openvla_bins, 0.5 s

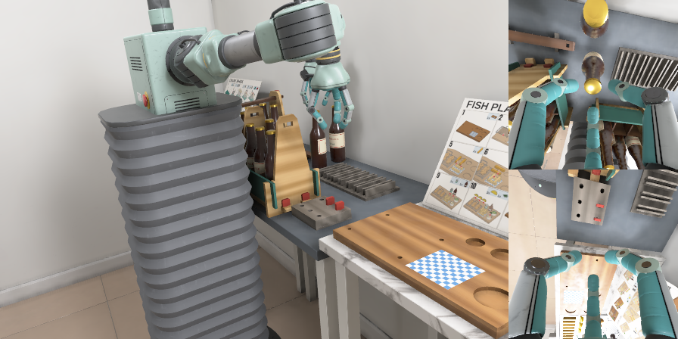R 203 -121 1065, 16 91 37, 98 -19 4, 38, tips 0 -27 147, 23 13 146, -23 14 147. L 229 -251 1566, 11 94 31, 91 3 -42, 47, tips 0 32 146, 28 -16 146, -27 -16 147. Base. Camera 538, -11 -94 -31

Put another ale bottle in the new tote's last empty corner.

128 128 127 128 128 128 68 128 128 128 128 128 128 128 128 128 131 151 137 128 128 128 86 128 128 128 128 128 128 128 128 128 128 128 128
